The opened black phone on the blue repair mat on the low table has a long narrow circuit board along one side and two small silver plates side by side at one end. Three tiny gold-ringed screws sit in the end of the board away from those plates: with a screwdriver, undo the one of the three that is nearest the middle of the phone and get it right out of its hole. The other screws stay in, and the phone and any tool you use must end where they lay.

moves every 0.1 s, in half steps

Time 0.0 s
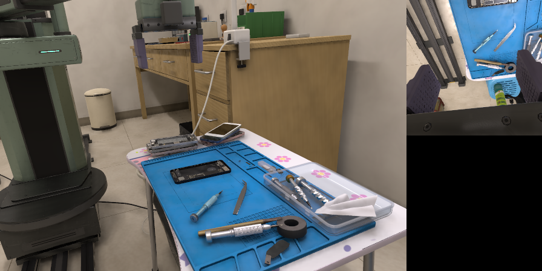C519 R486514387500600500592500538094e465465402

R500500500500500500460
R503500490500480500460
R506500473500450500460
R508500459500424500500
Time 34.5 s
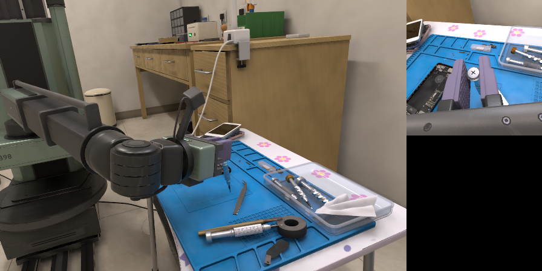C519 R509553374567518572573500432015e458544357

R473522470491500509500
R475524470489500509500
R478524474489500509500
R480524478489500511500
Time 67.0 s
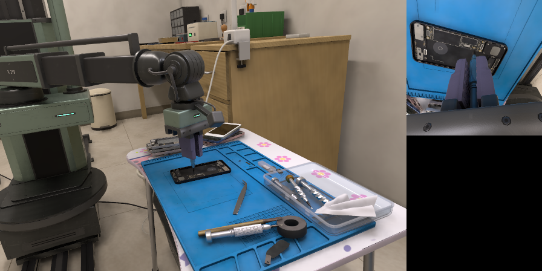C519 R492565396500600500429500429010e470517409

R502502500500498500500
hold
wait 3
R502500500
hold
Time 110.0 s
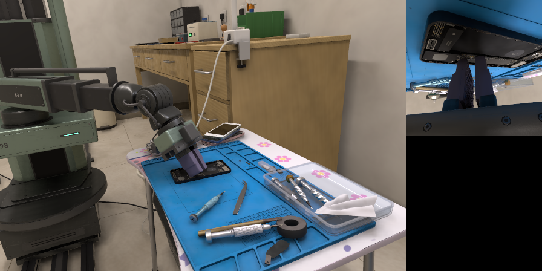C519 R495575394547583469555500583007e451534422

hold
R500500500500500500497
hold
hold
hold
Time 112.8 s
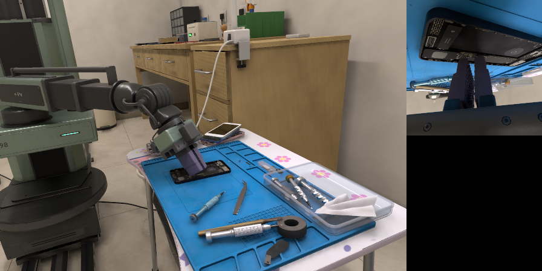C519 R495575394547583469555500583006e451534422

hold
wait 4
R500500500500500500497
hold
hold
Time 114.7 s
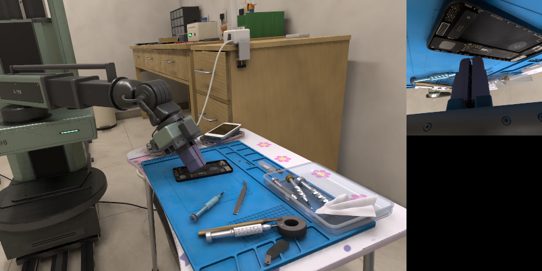C519 R495572394547583469555500583001e451532422

R501502488
R502500474
R502500462
R502500454
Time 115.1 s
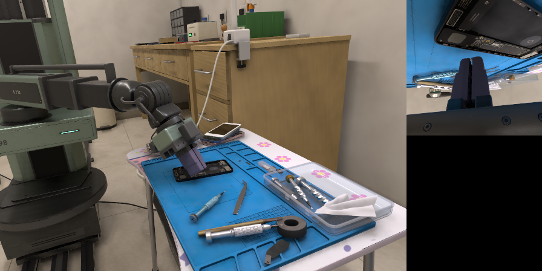C519 R495572389547583469555500584001e451532417

R502500458
R501500470
R501500484
hold
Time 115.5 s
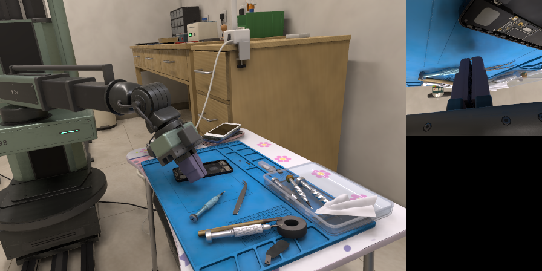C519 R495572382547583469555500584001e452532411

hold
hold
R500508500e500508500
R500518500e500518500
R500520500e500520500
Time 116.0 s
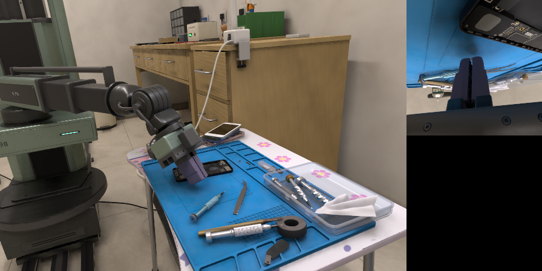C519 R495574382547583469555500583001e452534411

R500512500e500512500
hold
hold
R500498500500500500508
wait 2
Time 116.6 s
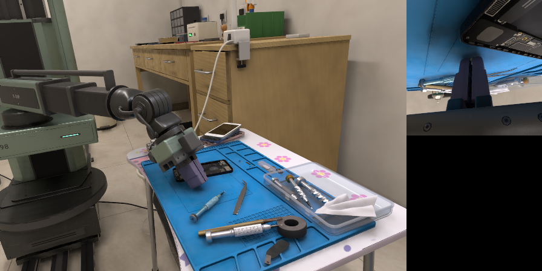C519 R495576382547583469555500583001e452535411

hold
hold
hold
hold
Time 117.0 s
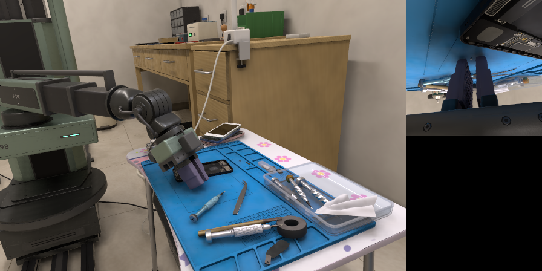C519 R495576382547583469555500583009e452535411

hold
hold
hold
R500496500
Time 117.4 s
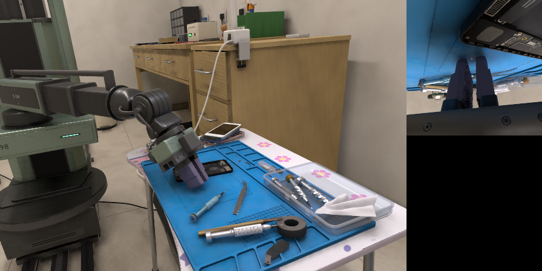C519 R495576382547583469555500583009e452535411

R500486500e500486500
R500474500e500474500
R500470500e500470500
R500480500e500480500
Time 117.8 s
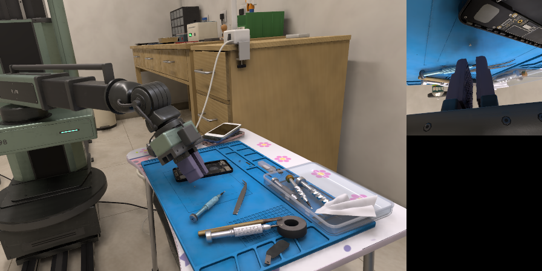C519 R495571382547583469555500583009e452531411

hold
R500500500
hold
hold
R500498500
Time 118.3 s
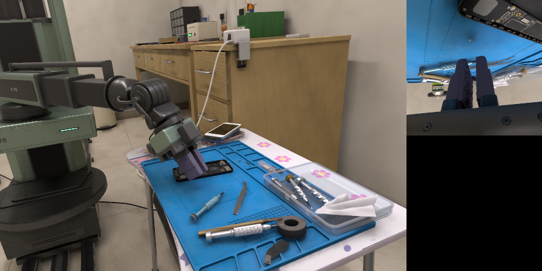C519 R495570382547583469555500583009e452530411

R500488500e500488500
R500474500e500474500
R500466500e500466500
R500468500e500468500
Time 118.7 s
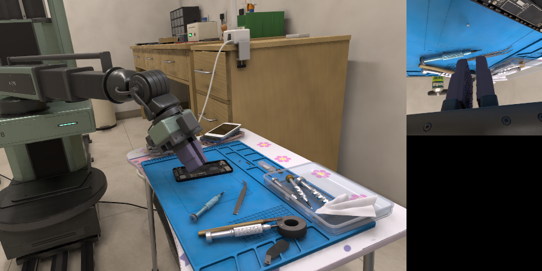C519 R495565382547583469555500583009e452525411

R500482500e500482500
hold
hold
R501514516499482516540
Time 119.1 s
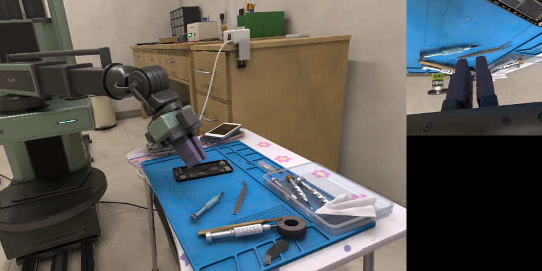C519 R495564382546584470553501585009e452523411

R505524534499464534540
R506528546500454544540
R503528552502446548540
R501524554508440547540
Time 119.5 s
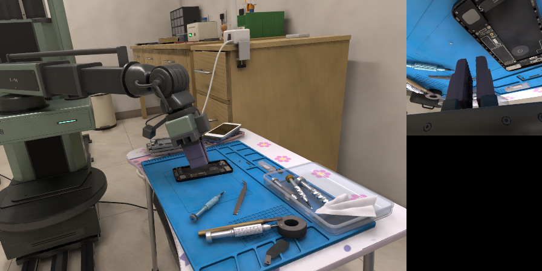C519 R496570393524596484516512598009e462523413

R501518554512440545540
R501510550516446539540
R500504542515454531540
R498502524510472517540
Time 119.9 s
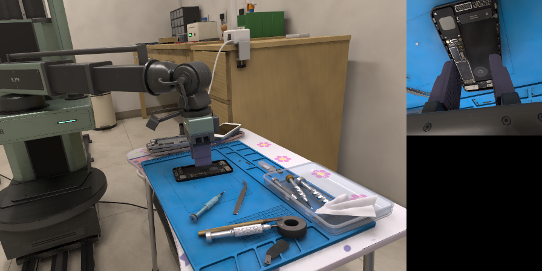C519 R496571403501600499476501597044e473523415

R499500508505492506540
R500500502502500502537
hold
hold
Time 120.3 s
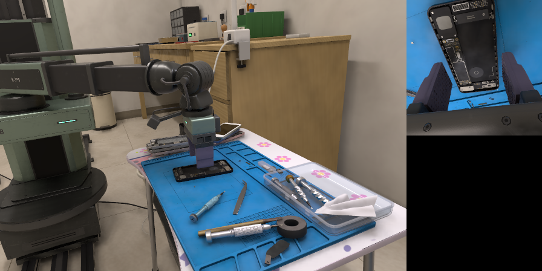C519 R496571403500600500474500597070e474523415

hold
hold
hold
R500502498
R500510498e500510500
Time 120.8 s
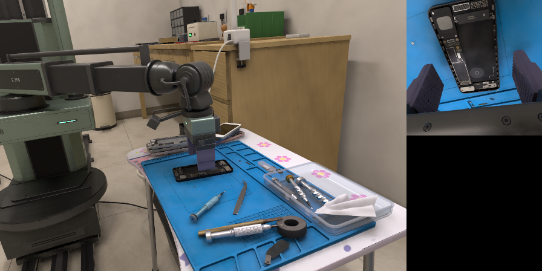C519 R496572403500600500475500597086e474523415

R500524500e500524500
R500534500e500534502
R500530500e500530502
R500514500e500514502
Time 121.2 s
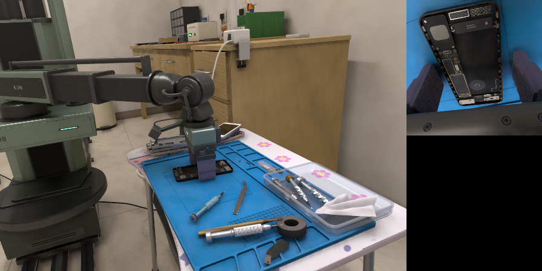C519 R496578403500600500475500597086e474529415

hold
hold
R500500500500500500497
hold
hold
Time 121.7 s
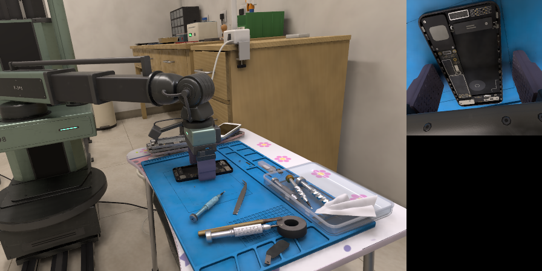C519 R496578403500600500475500597083e474529415

R500500500500500500497
hold
R500500500500500500497
hold
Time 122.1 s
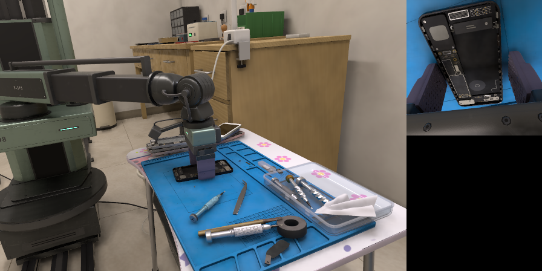C519 R496578403500600500475500597077e474529415

R500500500500500500497
hold
R500500500500500500497
hold
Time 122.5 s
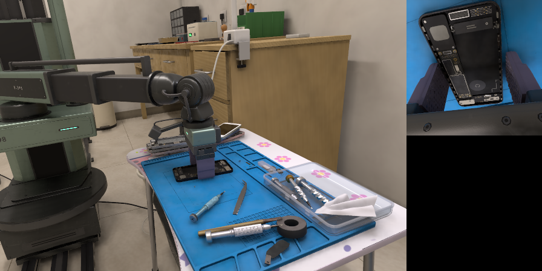C519 R496578403500600500475500597071e474529415

R500500500500500500497
hold
R500500500500500500497
hold
R500500500500500500497
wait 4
R498500496500496500500
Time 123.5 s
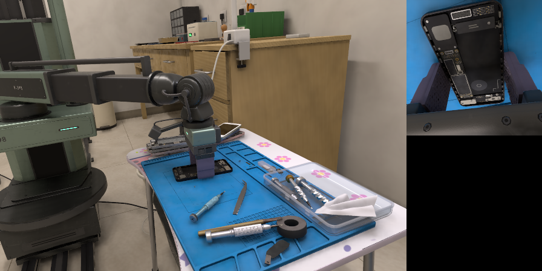C519 R496578403500600500475500597067e474529415

R495500492500492500500
R495500492500492500500
R495500492500492500500
hold
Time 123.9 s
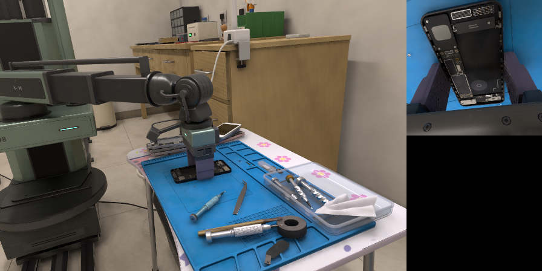C519 R495578401500600500469500595067e473529414

R500500498500498500500
hold
hold
R500500502500500500516
hold
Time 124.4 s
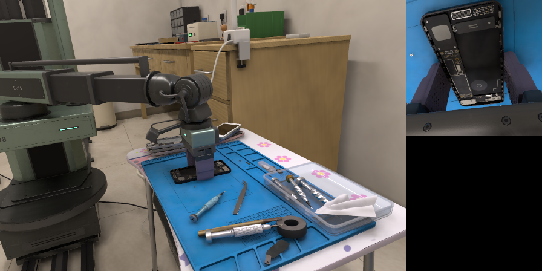C519 R495578401500600500468500595067e473529414

hold
hold
hold
hold
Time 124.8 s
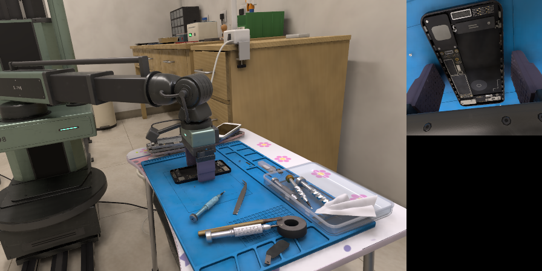C519 R495578401500600500468500595083e473529414

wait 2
R500498500
R500486500e500486500
R500470500e500470500
R500456500e500460500
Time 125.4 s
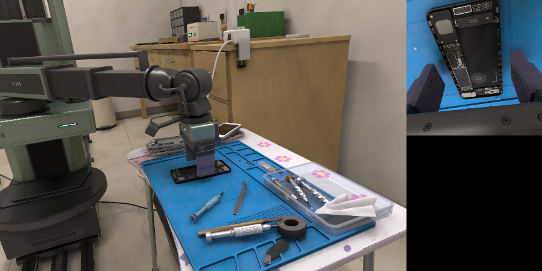C519 R495575401500600500468500595083e473526414

R500448500e500456500
R500442500e500456500
R500444500e500458500
R500444500e500458500
